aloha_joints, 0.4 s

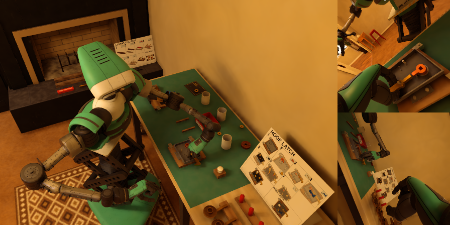R joints 103 113 -108 126 164 -26 -122, 444 -318 183, 74 20 -65, 25 81 53, 20, tips 15 22 124, 15 71 125, 6 43 74, -10 40 66, -21 40 59. L joints 64 21 -51 69 90 -102 -95, 501 74 37, 3 -4 -100, 70 71 -1, 18, tips 15 -30 124, 22 -63 125, 6 -63 125, -10 -43 56, -22 -42 51. Torso joints 231. Base. Camera 819 -992 1389, -30 68 -68, 93 38 -3
[1.126, 0.373, -0.892, 1.203, 1.568, -1.778, -1.654, 0.19, 0.015, -0.030, 0.124, 0.022, -0.063, 0.125, 0.006, -0.063, 0.125, -0.010, -0.043, 0.056, -0.022, -0.042, 0.051, 1.804, 1.971, -1.887, 2.203, 2.863, -0.457, -2.135, 0.21, 0.015, 0.022, 0.124, 0.015, 0.071, 0.125, 0.006, 0.043, 0.074, -0.010, 0.040, 0.066, -0.021, 0.040, 0.059, 0.231, 0.000, 0.000, 0.000]

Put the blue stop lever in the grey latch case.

[1.126, 0.373, -0.892, 1.202, 1.568, -1.778, -1.654, 0.27, 0.015, -0.026, 0.124, 0.023, -0.067, 0.125, 0.006, -0.067, 0.125, -0.010, -0.041, 0.064, -0.021, -0.039, 0.057, 1.804, 1.971, -1.887, 2.203, 2.863, -0.458, -2.135, 0.22, 0.015, 0.022, 0.124, 0.015, 0.072, 0.125, 0.006, 0.043, 0.073, -0.010, 0.040, 0.066, -0.022, 0.040, 0.059, 0.231, 0.000, 0.000, -0.001]
